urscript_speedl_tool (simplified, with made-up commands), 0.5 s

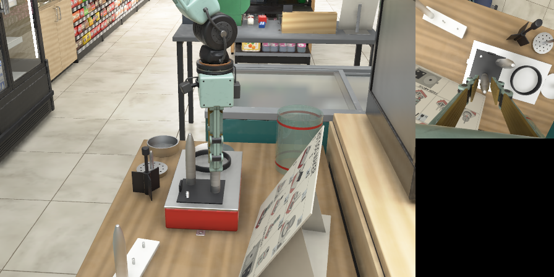R 15 603 1202, 0 100 0, -7 0 100, 38. Camera 774, 0 41 91, 100 1 0

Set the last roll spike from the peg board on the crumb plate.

speedl(in_tool([0.008, -0.011, -0.161, 0.00, -0.01, -0.04]), a=5)
rq_move(200)
